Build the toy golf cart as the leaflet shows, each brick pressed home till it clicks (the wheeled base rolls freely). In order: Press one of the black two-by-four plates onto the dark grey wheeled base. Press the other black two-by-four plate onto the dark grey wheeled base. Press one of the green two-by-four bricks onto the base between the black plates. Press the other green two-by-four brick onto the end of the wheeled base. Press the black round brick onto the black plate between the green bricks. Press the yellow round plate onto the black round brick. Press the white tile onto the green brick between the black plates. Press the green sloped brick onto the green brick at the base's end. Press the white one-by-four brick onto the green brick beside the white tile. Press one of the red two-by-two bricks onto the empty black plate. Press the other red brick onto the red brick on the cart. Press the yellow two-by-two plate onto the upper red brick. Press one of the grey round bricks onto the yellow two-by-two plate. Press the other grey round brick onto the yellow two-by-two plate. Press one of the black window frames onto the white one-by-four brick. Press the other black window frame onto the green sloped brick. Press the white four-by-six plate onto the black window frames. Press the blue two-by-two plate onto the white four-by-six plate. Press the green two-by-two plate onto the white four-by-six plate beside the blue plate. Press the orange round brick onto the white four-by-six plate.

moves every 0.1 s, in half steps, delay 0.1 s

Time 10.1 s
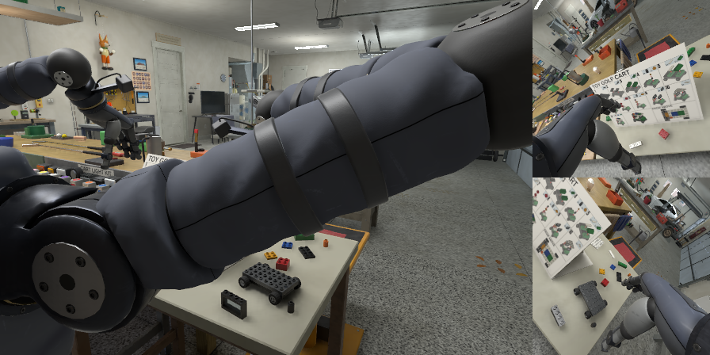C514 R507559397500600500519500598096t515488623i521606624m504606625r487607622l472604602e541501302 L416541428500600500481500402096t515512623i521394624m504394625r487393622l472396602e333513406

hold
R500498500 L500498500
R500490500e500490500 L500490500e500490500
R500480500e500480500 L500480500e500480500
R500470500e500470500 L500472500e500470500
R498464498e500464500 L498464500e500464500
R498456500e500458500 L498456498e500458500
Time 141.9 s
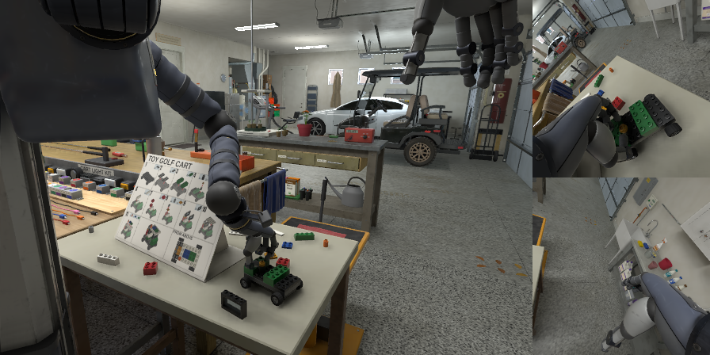C514 R556497347500600500592500540096t515488623i521606624m504606625r487607622l472604602e497438265 L499604419500600499435500424015t517474606i517433608m507456572r490459562l478460556e469525473

Lr500500502
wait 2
Lr500501501e511492496
Le532472489
L500500498e546460482
Le549454478
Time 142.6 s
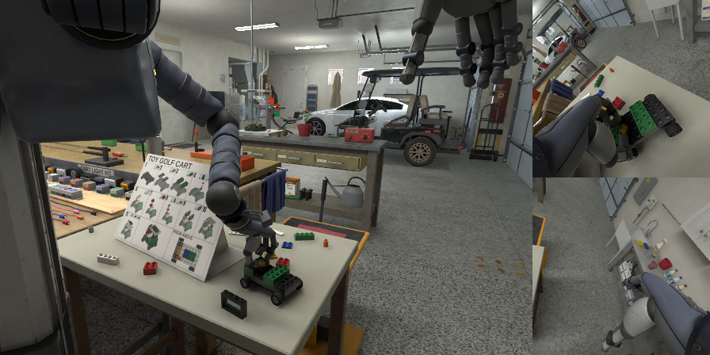C514 R555497347500600500592500540096t515488623i521606624m504606625r487607622l472604602e497438265 L499604419500600499435500424015t517474606i517433608m507457574r490460566l479461559e472522472

Le545456475
Le530470481
hold
L498498502
hold
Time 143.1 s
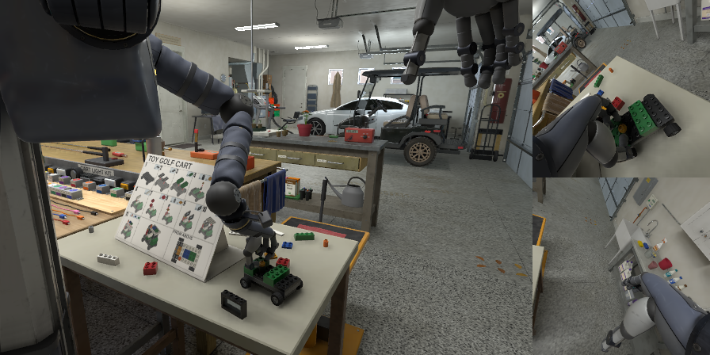C514 R556497347500600500592500540096t515488623i521606624m504606625r487607622l472604602e497438265 L499604419500600499435500424015t517474606i517433608m507457574r490460566l479461559e481514467

hold
L502492500502500500500
L506484503e494502511
L512470512e482502531
L519456528500502500500e473494548
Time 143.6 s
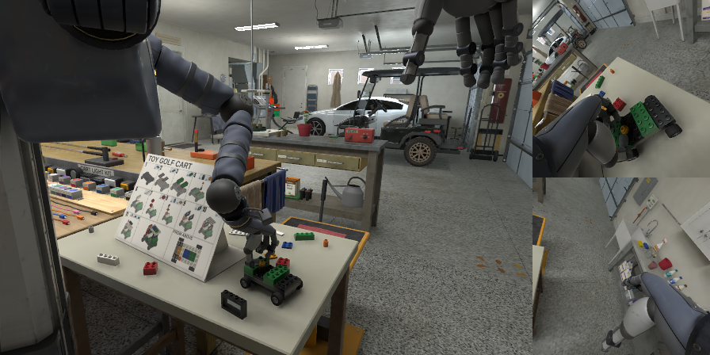C514 R556497347500600500592500540096t515488623i521606624m504606625r487607622l472604602e497438265 L499602419500600500435500424015t517474606i517433608m507457574r490460566l479461559e480513468

L537446555500504500500
L555448581500504500500
L565458595500504500500
L564470600500506500500e477436563
L559482606500506500500e472444556
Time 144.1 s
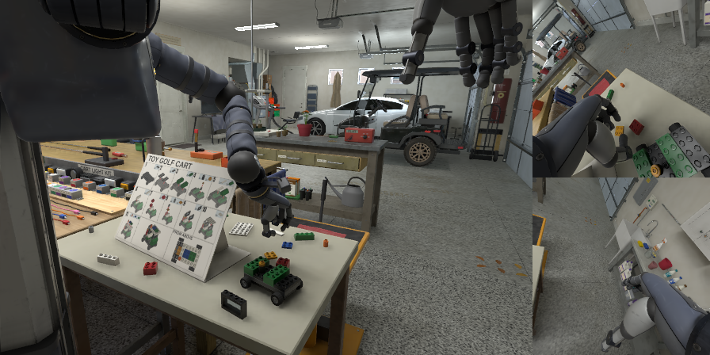C514 R555497347500600500592500540096t515488623i521606624m504606625r487607622l472604602e497438265 L509591433500600500433500426015t517474606i517433608m507457574r490460566l479461559e474503485

L552494611500504500500e465456551
L543508615500502500500e460474544
L531520615500502500500e461484536
L515536612e456502533
L499552609e446528529
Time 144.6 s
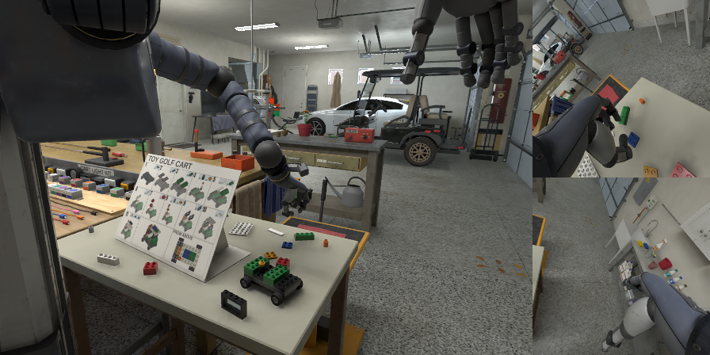C514 R555497347500600500592500540096t515488623i521606624m504606625r487607622l472604602e497438265 L524590466499600500430500428015t517474606i517433608m507457574r490460566l479461559e465493497

L477568597e445540523
L461574585500498498500e457536513
L457570561
L461558538500496498500
L472544521
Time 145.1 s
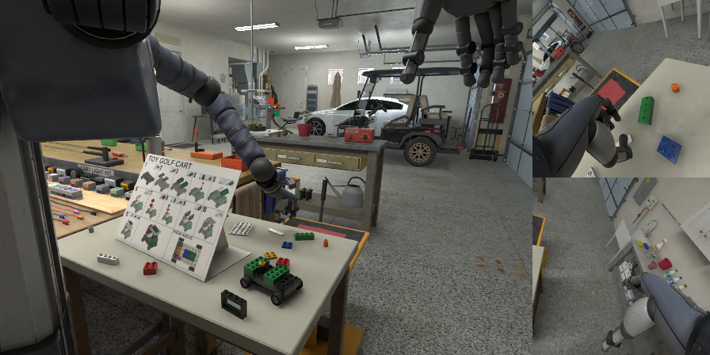C514 R555497347500600500592500540096t515488623i521606624m504606625r487607622l472604602e497438265 L518607491500600500430500428015t517474606i517433608m507457574r490460566l479461559e453501502

L484530509
L493514503
hold
hold
L498504500
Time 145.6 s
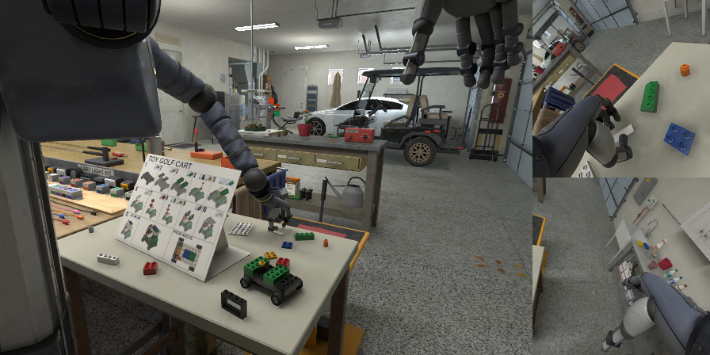C514 R556497347500600500592500540096t515488623i521606624m504606625r487607622l472604602e497438265 L514614494500600500432500427015t517474606i517433608m507457574r490460566l479461559e450506502

L498510500
L498516498
L498518498
L498518500
L500514500e509506494
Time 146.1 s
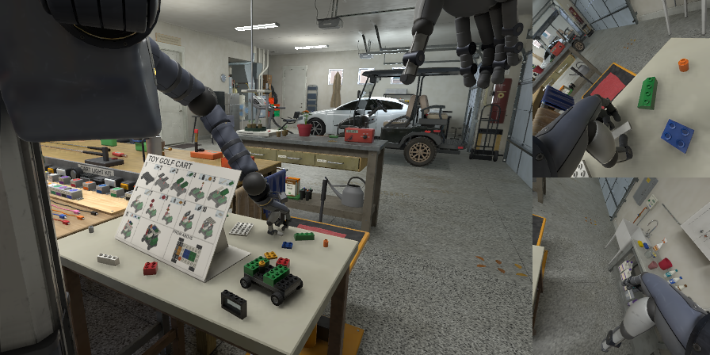C514 R556497347500600500592500540096t515488623i521606624m504606625r487607622l472604602e497438265 L513618494500600500432500427015t517474606i517433608m507457574r490460566l479461559e450508501

L500508500
L500502500
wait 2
Lt500495500i500505500
hold
Li500505500
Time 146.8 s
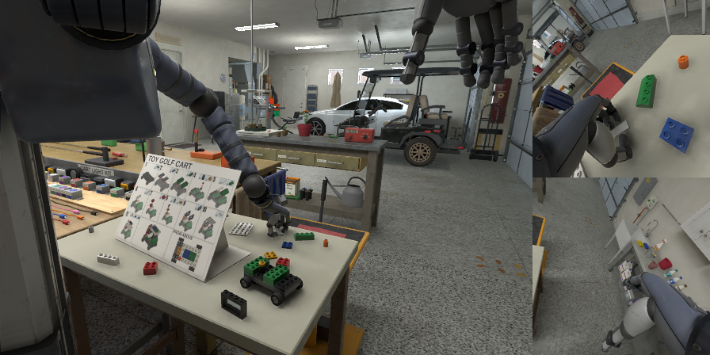C514 R556497347500600500592500540096t515488623i521606624m504606625r487607622l472604602e496438265 L513619494500600500432500427014t517474606i517433608m507457574r490460566l479461559e452509500

Lt500498500i500505500
Lt500498500i500505500
Lt500498500i500505500
Lt500501500i500501500
Lt501499499i501502498m500500499r500500499l500499499
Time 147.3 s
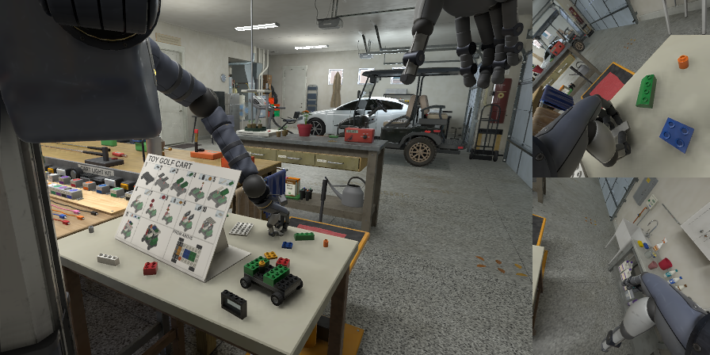C514 R556497347500600500592500540096t515488623i521606624m504606625r487607622l472604602e496438265 L513619494500600500432500427005t517468606i518441608m507457574r490460566l479461559e452509500

Lt501496498i501504497m500500497r500500497l501500497
Ll501500497
Lt500496498i501505498m500500497r500500497l501500497
Lm500500497r500500497l501500497
Lm500500497
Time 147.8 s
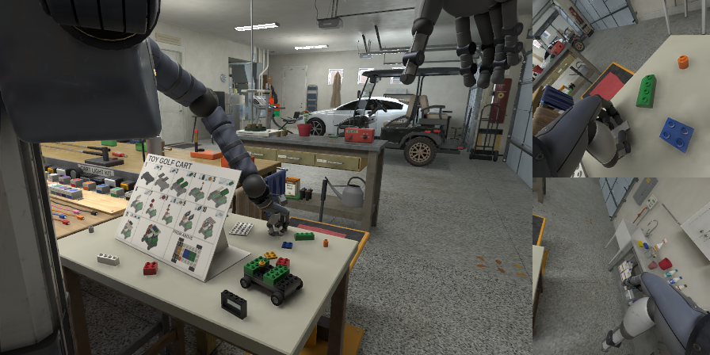C514 R555497347500600500592500540096t515488623i521606624m504606625r487607622l472604602e496438265 L513619494500600500432500427004t518468606i519441608m507457571r490460563l479461556e452509500

Lm500500497r500499497l500500498
hold
L500498500m500500497r500499497l500499498
L500490500
L500474500500502500500
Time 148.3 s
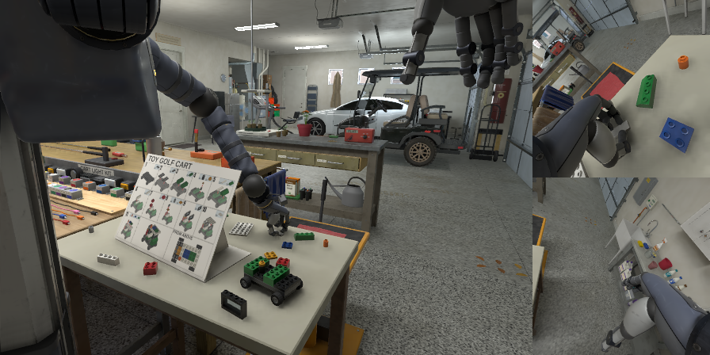C514 R556497347500600500592500540096t515488623i521606624m504606625r487607622l472604602e496438265 L513619494500600500432500427004t518467606i519441608m507457566r490459558l479461553e451509500

L498456500500506500500m500499498r500499499l500499499
L490428498500516502500
L484396497500528502500e441432548
L481376495500538500500m500499499r499499499l500499500e426420550
L477372490498548500500e413422544
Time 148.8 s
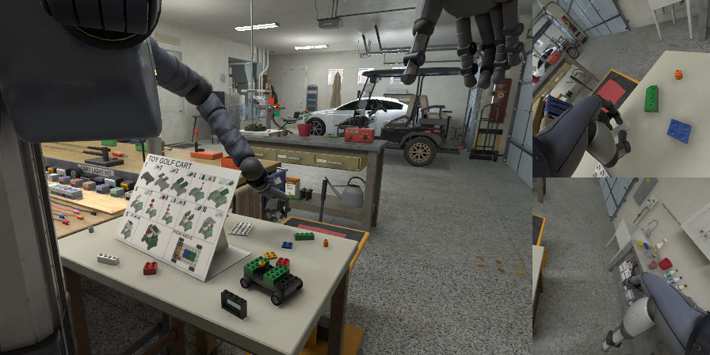C514 R556497347500600500592500540096t515488623i521606624m504606625r487607622l472604602e497438265 L511603494499600501423500436004t518467606i519441608m507456563r490458557l478459551e444498508

L476374486498556500500e405428534
L477378482500564500500e404432524
L479392478500566502500e423442513
Re500500500 L482410476498566502500e440448506
L486426475498562502500
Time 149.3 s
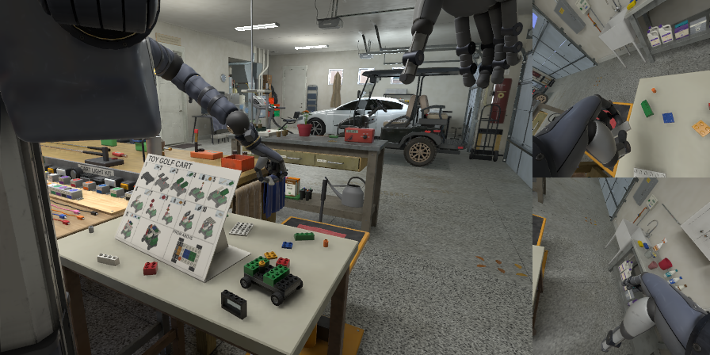C514 R555497347500600500592500540096t515488623i521606624m504606625r487607622l472604602e497438265 L505570489500600501401500484005t518467606i519441608m507455562r489458556l478458551e420479516

L490442476498556500500
L492452478498550500500
L492460478500550500500e492480499
L492464474500554500500e490502500
L493468472500556502500e496518501
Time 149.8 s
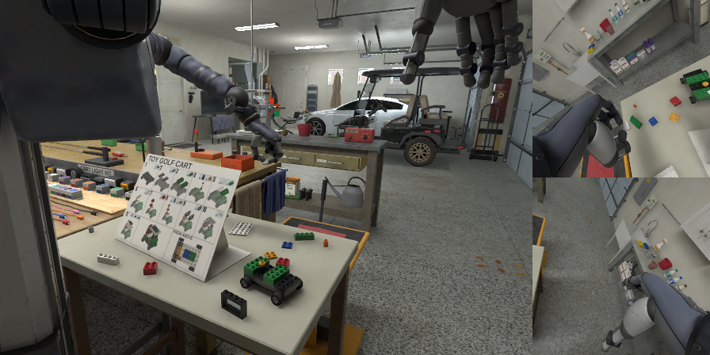C514 R556497347500600500592500540096t515488623i521606624m504606625r487607622l472604602e497438265 L502554483500600501406500535004t518467606i519441608m507455562r489458556l478458551e414468516

L493470468500562502500e508520501
L494474464498566500500e526510501
L497482459498568500500
L499488459500570500500
L499496459500570500500
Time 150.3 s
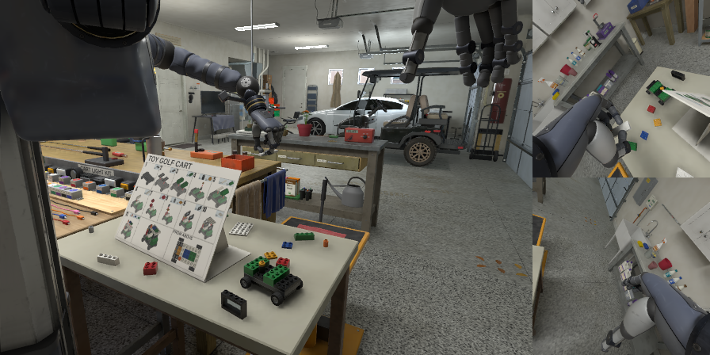C514 R555497347500600500592500540096t515488623i521606624m504606625r487607622l472604602e497438265 L500546474500600500441500581004t518467606i519441608m507455562r489458556l478458551e418471516

L499500457500568500500
L501506458500568502500e573500488
L501510458500568502500e580500484
L504514456500568500500e583508478
L506520454500568500500e582512474
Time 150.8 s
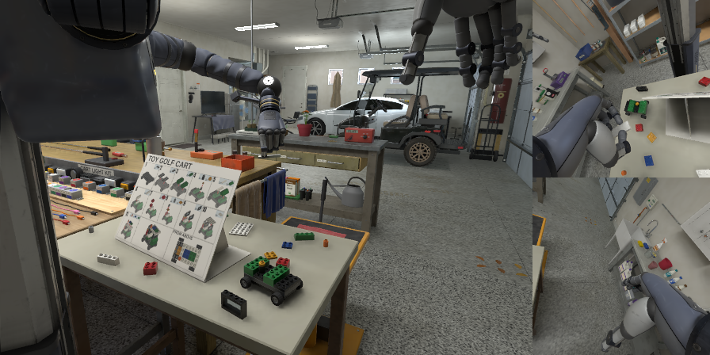C514 R555497347500600500592500540096t515488623i521606624m504606625r487607622l472604602e496438265 L500547462499600500503500600004t518467606i519441608m507455562r489458556l478458551e437472513

L504526454500568500500e583512468
L504530454500568500500e584514460
L506534454500568500500e581522455
L508538453500566500500e580522449
L509542451500566500500e579522441
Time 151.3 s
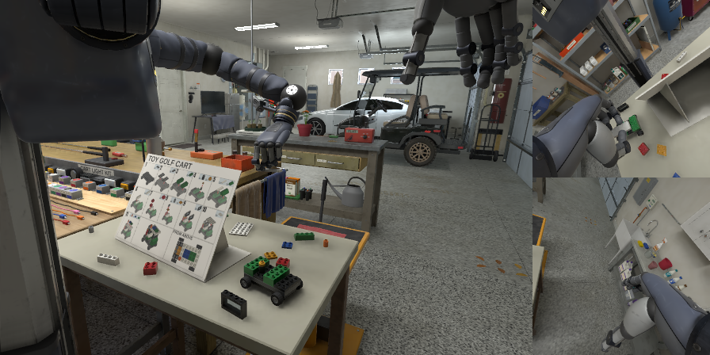C514 R556497347500600500592500540096t515488623i521606624m504606625r487607622l472604602e496438265 L502554450500600500564500577004t518467606i519441608m507455562r489458556l478458551e459477504

L506546452500568500500e577528434
L509550451500568500500e571530429
L509554451500568500500e566532424
L511558451500568500500e559532421
L511562451500568500500e554536414
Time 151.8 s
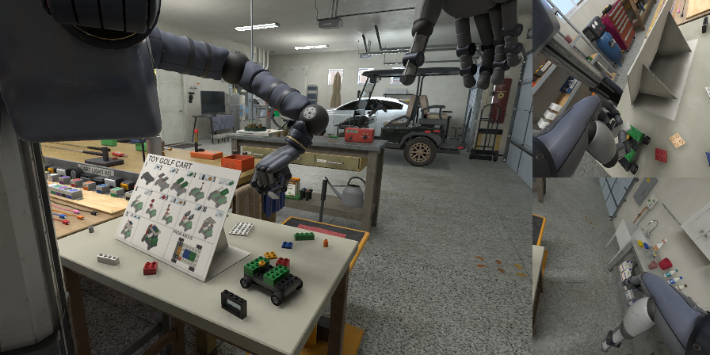C514 R556497347500600500592500540096t515488623i521606624m504606625r487607622l472604602e497438265 L504567436499600500597501523004t518467606i519441608m507455562r489458556l478458551e479484486

L511568451500568498500
L511574451500566498500e529560416
L511586451500566500500e520570410
L510592453500564498500e505580416
L509582463500550498500e491578434
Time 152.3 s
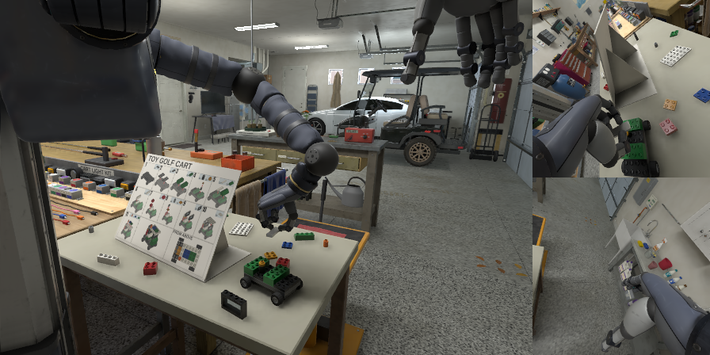C514 R556497347500600500592500540096t515488623i521606624m504606625r487607622l472604602e497438265 L508587423499600500592501460004t518467606i519441608m507455562r489458556l478458551e490499461

L506566477500532498500e482566454
L504544490500518498500e482546475
L500528498e488528488
L500516500500502498500e490518496
L500508500e492514501
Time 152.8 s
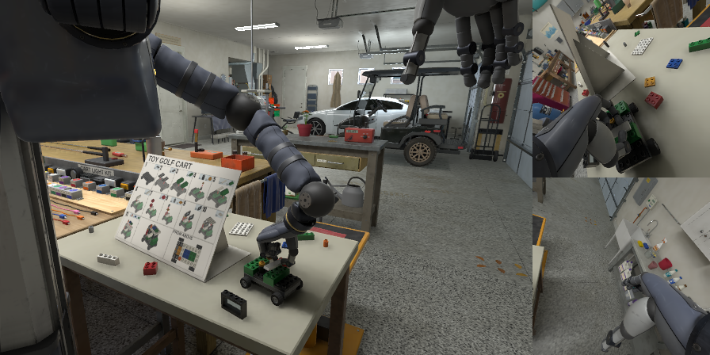C514 R556497347500600500592500540096t515488623i521606624m504606625r487607622l472604602e497438265 L509603417499600501577501436004t518467606i519441608m507455562r489458556l478458551e487514450

hold
hold
hold
L499500504500494500500
L501500508500490500500e492508511
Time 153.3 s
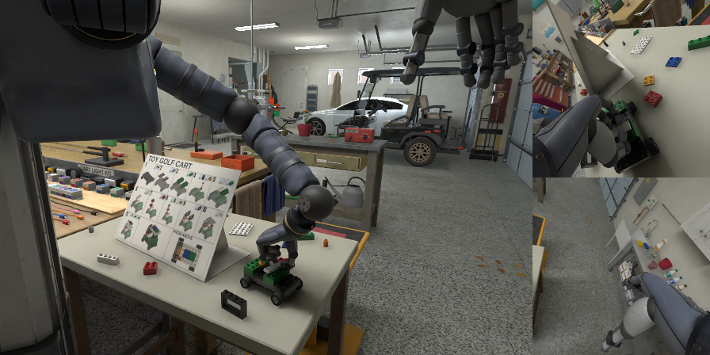C514 R556497347500600500592500540096t515488623i521606624m504606625r487607622l472604602e496438265 L509604417500600501576500436004t518467606i519441608m507455562r489458556l478458551e486516449

hold
L500500502
L498502500
Le492510501
L498504498
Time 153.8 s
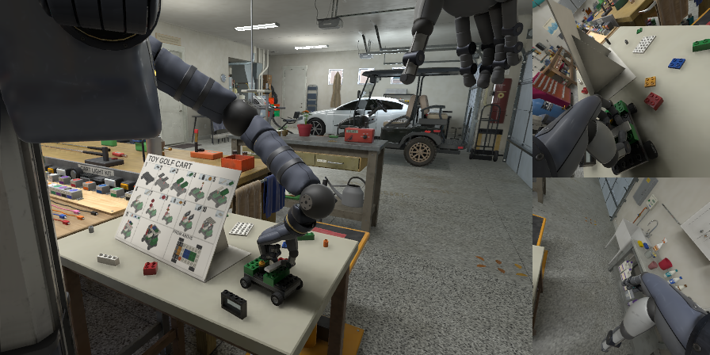C514 R556497347500600500592500540096t515488623i521606624m504606625r487607622l472604602e496438265 L509605418500600501579500439004t518467606i519441608m507455562r489458556l478458551e485517451

L498504500e490514500
L498504500e489514504
L496504501e491512505
Le491510503
L498504500
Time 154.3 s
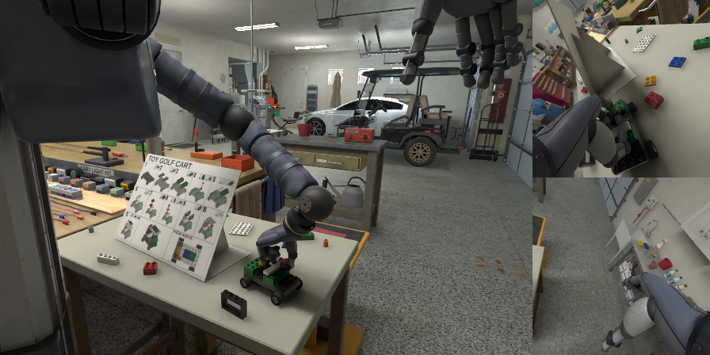C514 R555497347500600500592500540096t515488623i521606624m504606625r487607622l472604602e496438265 L509605418500600501579500439004t518467606i519441608m507455562r489458556l478458551e482521451

hold
hold
L500504498498500500500
L500500500500500500500
hold
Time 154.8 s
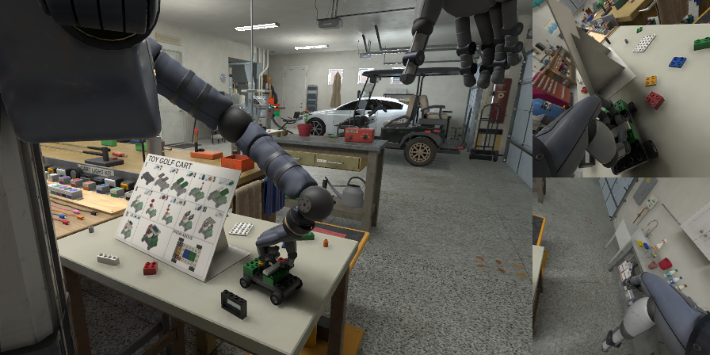C514 R555497347500600500592500540096t515488623i521606624m504606625r487607622l472604602e496438265 L509605418500600501579500439004t518467606i519441608m507455562r489458556l478458551e482522451

hold
hold
Lt500498499i500504498
Lt500499500i500501500
Lt500501500i500499500
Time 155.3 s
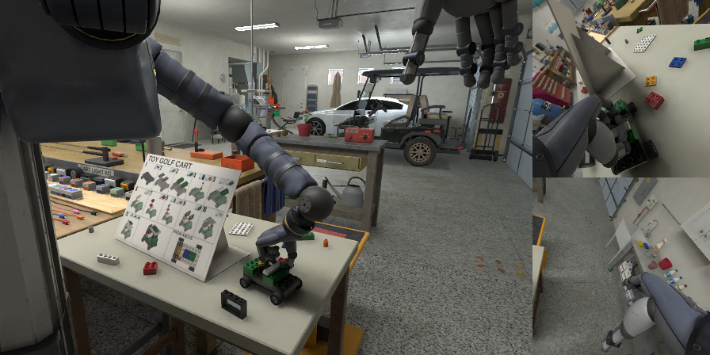C514 R556497347500600500592500540096t515488623i521606624m504606625r487607622l472604602e496438265 L509605418500600501579501439004t518467606i519441608m507455562r489458556l478458551e482522451

Lt500503501i500497500
Lt500505501i500496500
Li499494500m500501502r500501502l500501501
Lt500502499m500502507
Li499498499m500502507r500501506l501502505
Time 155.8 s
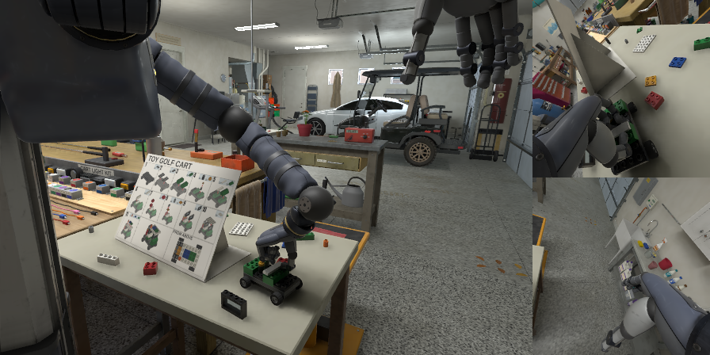C514 R556497347500600500592500540096t515488623i521606624m504606625r487607622l472604602e496438265 L509605418500600501579501439011t518472607i518436608m507455563r490458557l478459551e482522451

Lm500501507r500501504l501501504
Lm499500505
Lr500500502l500500502
Lm500499502
L500496500r500500502l500500502
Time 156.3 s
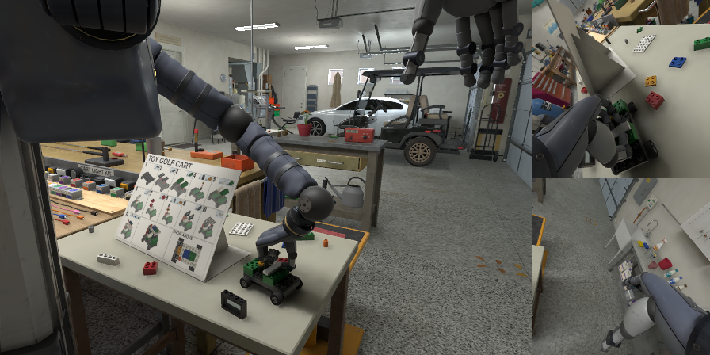C514 R556497347500600500592500540096t515488623i521606624m504606625r487607622l472604602e496438265 L509605418500600501579501439012t518472606i517434608m506457573r490460562l478460556e482522451

L500484500498500500500r500500502e494506509
L500478500r500500502l501500502e490508512
L498484502
L496492499500492500500r500500501
L491498494500474500500e499502506
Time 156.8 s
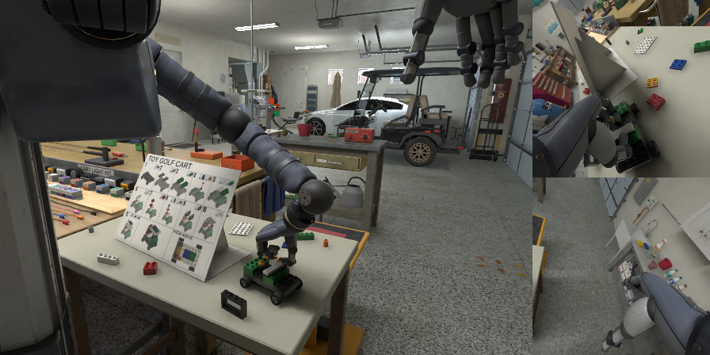C514 R556497347500600500592500540096t515488623i521606624m504606625r487607622l472604602e497438265 L509602418500600500579500439012t518472606i517434608m506456574r490459565l479461559e480523453

L485500491500460500500e494506509
L483498491500456500500e490510512
L481500491500454500500
L481500491500454500500
L481500491500454500500
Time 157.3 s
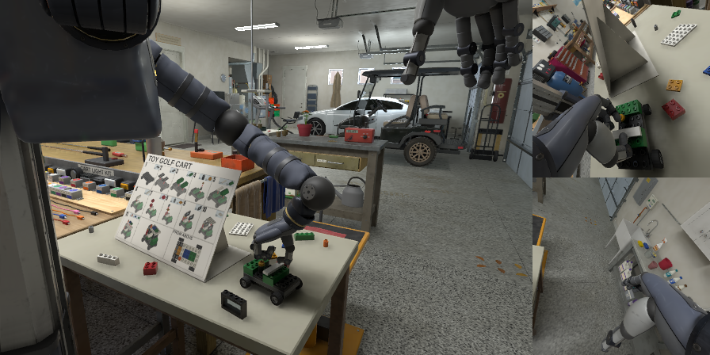C514 R556497347500600500592500540096t515488623i521606624m504606625r487607622l472604602e496438265 L505602415500600501595500470012t518472606i517434608m506456574r490459566l479461559e478525456

L483500493500454502500
L485504493498462502500
L492514497498480500500
L498518498
hold
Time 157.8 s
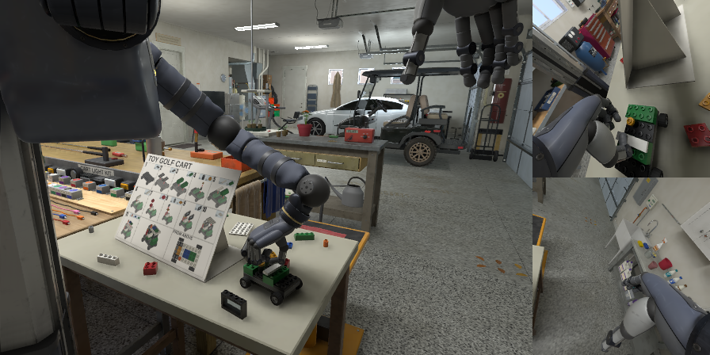C514 R556497347500600500592500540096t515488623i521606624m504606625r487607622l472604602e496438265 L501602413499600500600501504012t518472606i517434608m506456574r490459566l479461559e473529460

hold
hold
hold
L500502502
L500504502
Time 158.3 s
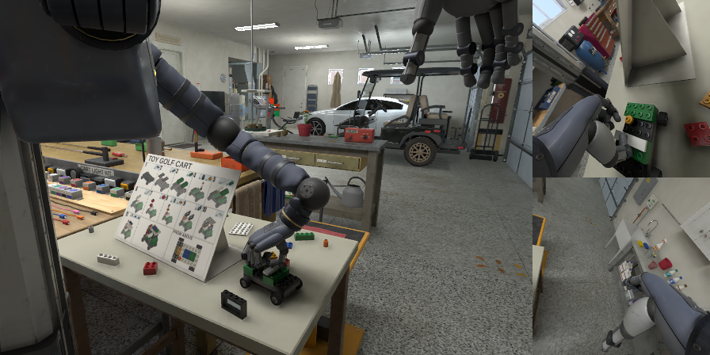C514 R556497347500600500592500540096t515488623i521606624m504606625r487607622l472604602e496438265 L501604413500600500600500504012t518472606i517434608m506456574r490459566l479461559e473529459

L498508500
L498510500
L498512500t499500501
L498516500
L496518499
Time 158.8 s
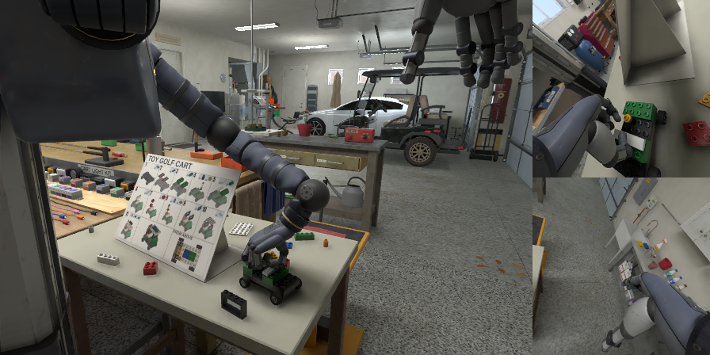C514 R555497347500600500592500540096t515488623i521606624m504606625r487607622l472604602e496438265 L501606413500600500600500505011t518471604i517434608m506456574r490459566l479461559e473529459

L496520499t499502503
L496522499t499503504
L496526499
L494530499
L500500500500500502500t500505507
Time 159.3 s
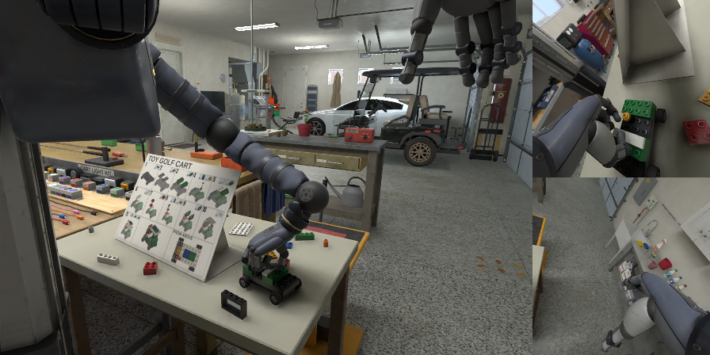C514 R555497347500600500592500540096t515488623i521606624m504606625r487607622l472604602e497438265 L502607413501600500600499505009t517469601i517434608m506456574r490459566l479461559e473530458

L498498500t500506509
Lt500506507
hold
hold
hold
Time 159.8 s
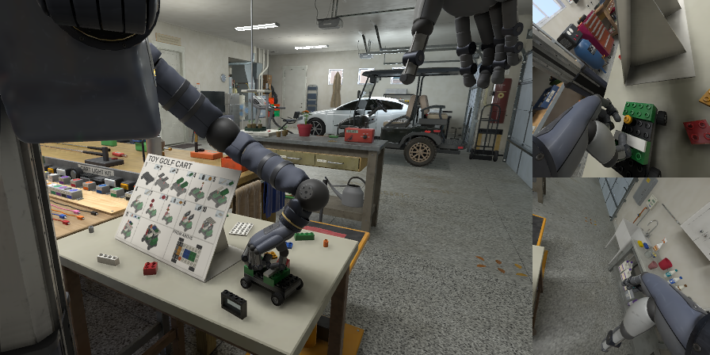C514 R555497347500600500592500540096t515488623i521606624m504606625r487607622l472604602e496438265 L501605413501600500600499504012t516472607i517434608m506456574r490459566l479461559e473530459

L497496504502500502500t501505504
L497484504
L500486502
Lt500498497
Lt500496496
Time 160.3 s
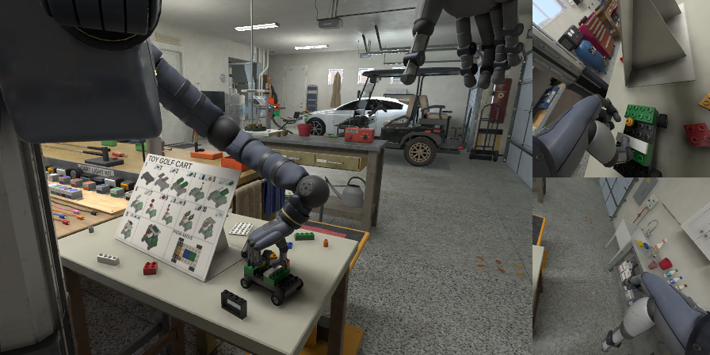C514 R556497347500600500592500540096t515488623i521606624m504606625r487607622l472604602e496438265 L501603413500600500600500504016t517476611i517434608m506456574r490459566l479461559e473529460

hold
L500498500t500498498
L502486500
L502472500
L500476502
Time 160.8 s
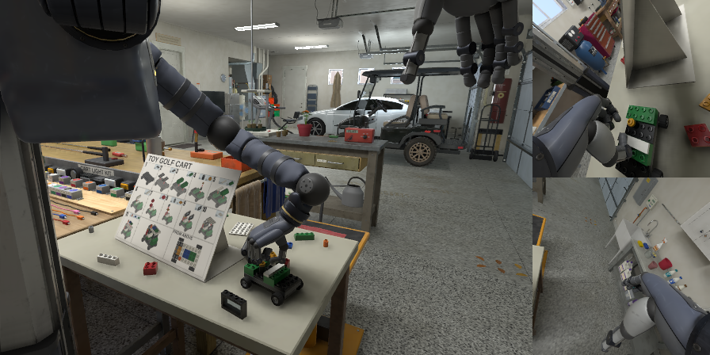C514 R556497347500600500592500540096t515488623i521606624m504606625r487607622l472604602e496438265 L501601413500600500600500505012t517472606i517434608m506456574r490459566l479461559e473529460

L498486502
hold
hold
L500500500
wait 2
Lt501502504i499496506
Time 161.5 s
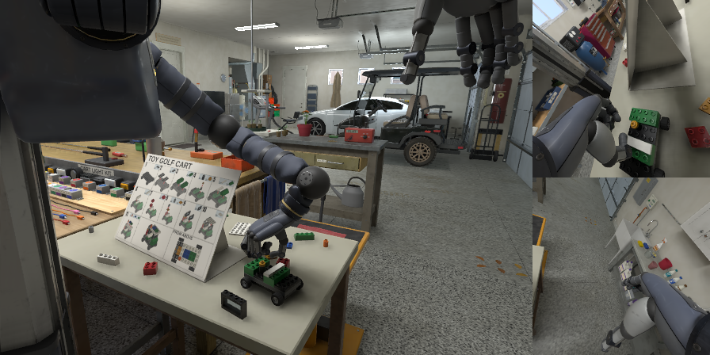C514 R556497347500600500592500540096t515488623i521606624m504606625r487607622l472604602e496438265 L501598413500600500600500505012t517472606i517434608m506456574r490459566l479461559e473528462

Lt501513514i498484515
Lt500527518i498470516
Lt498533512i499468508
Lt498525503
Lt498512498i501492498
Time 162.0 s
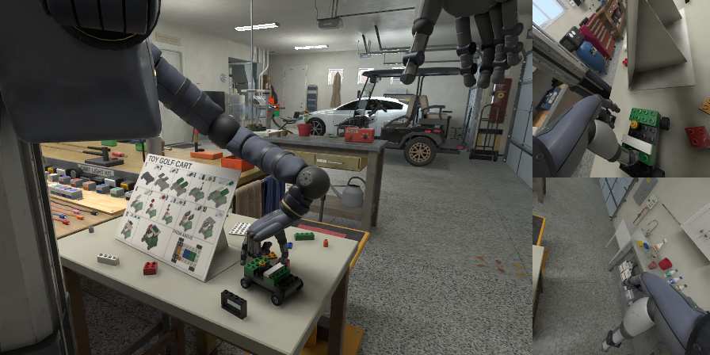C514 R556497347500600500592500540096t515488623i521606624m504606625r487607622l472604602e496438265 L501598413500600500600500505061t517503625i515398625m506456574r490459566l479461559e473528462

Lt499505498
hold
Li500497499
hold
hold
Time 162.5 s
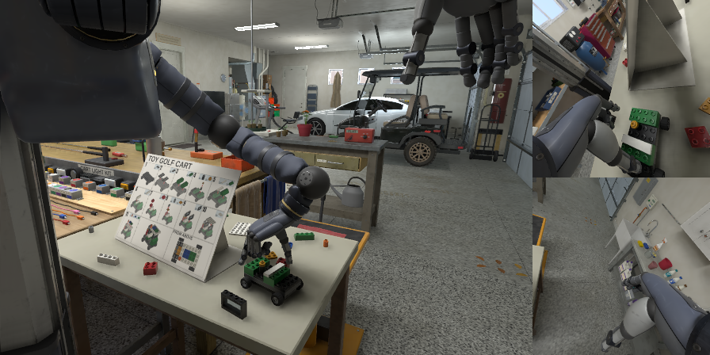C514 R556497347500600500592500540096t515488623i521606624m504606625r487607622l472604602e496438265 L501598413500600500600500504070t515512623i516398625m506456574r490459566l479461559e473528462

hold
L500500500
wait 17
L500474500t499492502i499503501
L502444502500498500500t499488502i499511501e512470524
L502412511500490500500i500511501e520444548
L502388523500480502500t500494500i500504499e517430564
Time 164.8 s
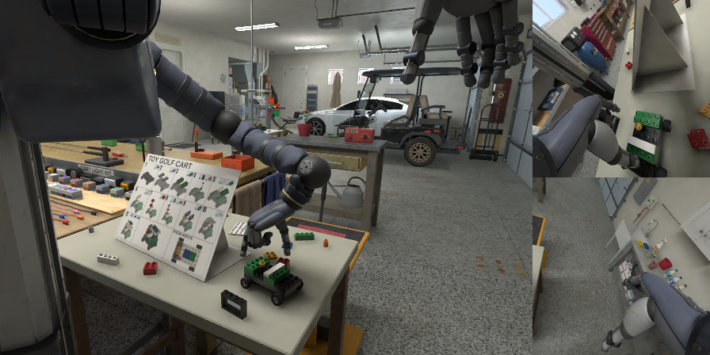C514 R556497347500600500592500540096t515488623i521606624m504606625r487607622l472604602e496438265 L501590414500600500600500506058t515503624i515405626m506456574r490459566l479461559e474525464

L503384539500464502500t500499500i500499500e495440574
L504396556500448502500t500492501i500507501m500500499r500500499l500500499e469456582
L505426566500438502500t500499500i500502500m500500501r500501500l500501500e451472581
L506454570500434500500m500500501e440482575
L508478572500432500500r500500501l500500501e433488567
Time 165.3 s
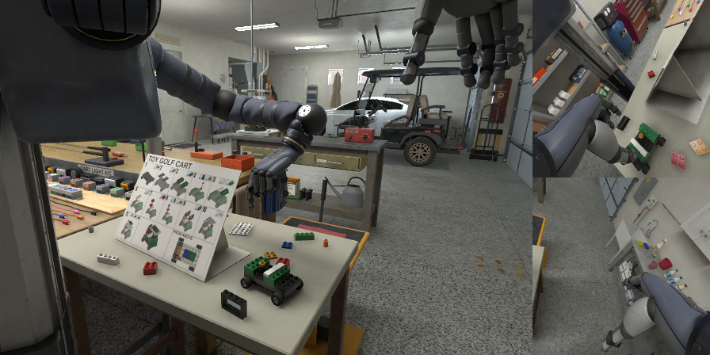C514 R556497347500600500592500540096t515488623i521606624m504606625r487607622l472604602e496438265 L502564427500600500588500547049t515497625i515410626m506456574r490460566l479461559e470511484

L510494573500432500500
L510504571500432502500
L510510569500432500500e426508540
L510518569500432500500e427506536
L510522569500434500500
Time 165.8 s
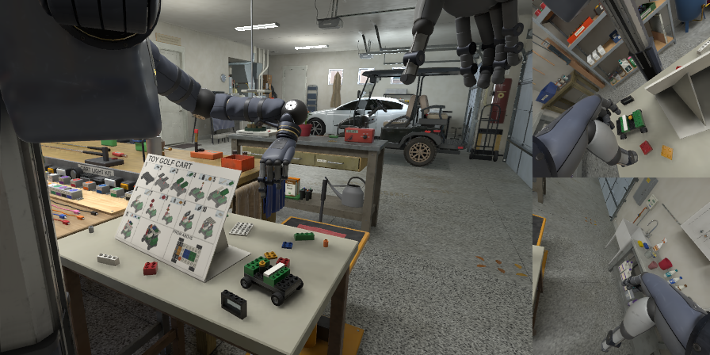C514 R556497347500600500592500540096t515488623i521606624m504606625r487607622l472604602e496438265 L505563444499600500547500588052t515499624i515408625m506456575r490460566l478461560e451510500

L512524569500434498500
L515528568500432498500
L517530564500432500500
L518530562500434500500
L518532562502434500500
